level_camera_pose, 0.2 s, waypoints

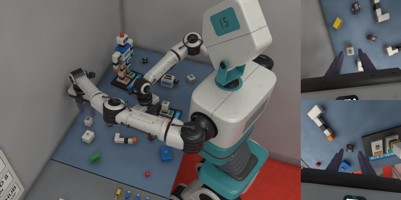R 10 1316 982, 15 98 -15, 72 0 70, 52. L -302 1301 1063, 2 100 3, 93 -1 -38, 52. Base. Camera 1389, 0 75 66, 100 -1 0
R503829495515598485572500570052 L424825516502600503593499462052 B500500500

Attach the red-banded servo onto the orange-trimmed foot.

R502830494515598485570500572052 L422826515501600502593500463052
